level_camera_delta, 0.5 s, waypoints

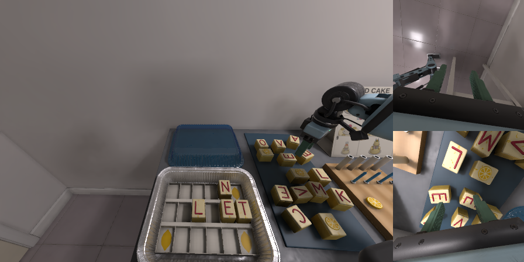R 403 358 343, 0 100 0, -84 0 -54, 61. L -415 297 59, 0 100 1, 1 -1 100, 50. Base. Head -10 38. Camera 456, 0 62 78, 100 0 0

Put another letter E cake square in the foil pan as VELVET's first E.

R545512518501520500500 L500500500
